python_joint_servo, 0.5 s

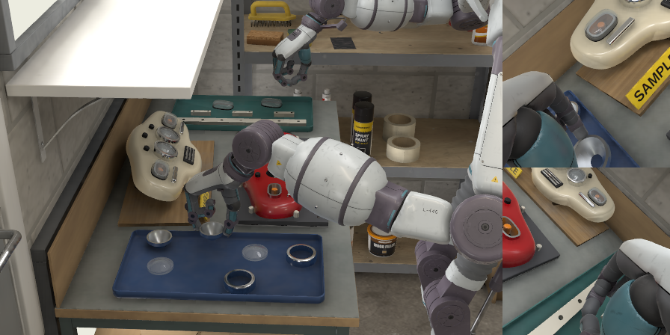R joints -9 50 11 125 54 -62 -6, 464 -390 119, 0 0 -100, 91 42 0, 0, tips 24 48 133, 28 65 136, 9 54 86. L joints 22 37 -17 110 31 -67 11, 624 268 61, 0 1 -100, -96 26 1, 30, tips 22 -22 153, 22 -92 155, 9 -54 82. Torso joints 539. Base. Camera 451 1592 925, 6 -88 -48, -100 -6 -1
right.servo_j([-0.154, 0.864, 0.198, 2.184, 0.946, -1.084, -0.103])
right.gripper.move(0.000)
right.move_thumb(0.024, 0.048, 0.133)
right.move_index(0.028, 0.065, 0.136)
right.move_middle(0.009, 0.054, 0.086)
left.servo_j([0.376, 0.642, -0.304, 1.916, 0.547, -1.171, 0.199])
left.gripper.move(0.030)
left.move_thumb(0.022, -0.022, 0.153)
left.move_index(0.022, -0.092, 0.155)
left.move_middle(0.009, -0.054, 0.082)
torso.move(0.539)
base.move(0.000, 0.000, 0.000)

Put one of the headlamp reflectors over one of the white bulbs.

right.servo_j([-0.155, 0.864, 0.199, 2.184, 0.946, -1.084, -0.103])
right.move_thumb(0.025, 0.050, 0.132)
right.move_index(0.028, 0.063, 0.135)
right.move_middle(0.008, 0.054, 0.086)
left.servo_j([0.382, 0.649, -0.305, 1.939, 0.561, -1.189, 0.195])
left.gripper.move(0.015)
left.move_thumb(0.022, -0.030, 0.152)
left.move_index(0.023, -0.085, 0.154)
left.move_middle(0.009, -0.055, 0.079)
